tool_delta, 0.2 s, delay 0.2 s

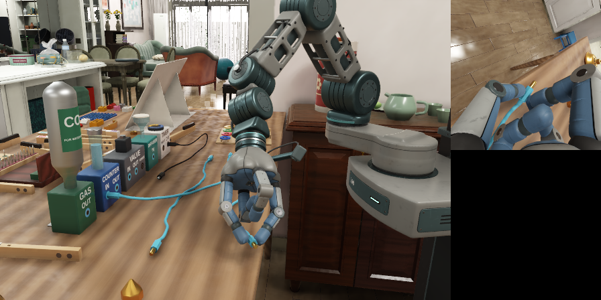R 46 335 602, -2 70 -71, -97 -19 -16, 9, tips 0 -15 158, 21 0 125, 0 14 159, 23 0 99. Base. Camera 380, 0 29 96, 100 0 0

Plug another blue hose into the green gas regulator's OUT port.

R500500500500500500491t500506495i500500500m500493497r500500499 B500500500
